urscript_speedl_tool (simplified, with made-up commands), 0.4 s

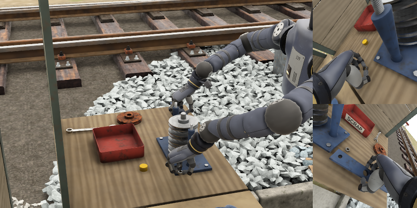R 103 899 1808, 0 100 0, -97 0 -26, 20, tips 17 22 107, 18 69 108, 6 43 65, -10 41 58, -21 41 52. L 75 898 1341, 0 100 0, 95 0 -31, 5, tips 19 -32 107, 19 -60 108, 6 -45 63, -10 -43 56, -22 -42 51. Base. Camera 929, 0 42 91, 100 1 0

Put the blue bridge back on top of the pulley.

right: speedl(in_tool([0.025, 0.008, -0.032, 0.00, 0.00, 0.00]), a=5)
right: rq_move(241)
right: set_thumb([0.000, 0.000, 0.000])
right: set_index([0.000, 0.000, 0.000])
right: set_middle([0.000, 0.003, -0.004])
right: set_ring([-0.002, 0.006, -0.005])
right: set_little([-0.001, 0.002, -0.004])
left: speedl(in_tool([0.000, 0.000, 0.000, 0.00, 0.00, 0.00]), a=5)
left: rq_move(255)
left: set_thumb([0.000, 0.000, 0.000])
left: set_index([0.000, 0.000, 0.000])
left: set_middle([0.000, 0.000, 0.000])
left: set_ring([0.000, 0.000, 0.000])
left: set_little([0.000, 0.000, 0.000])
set_base([0.000, 0.000, 0.000])
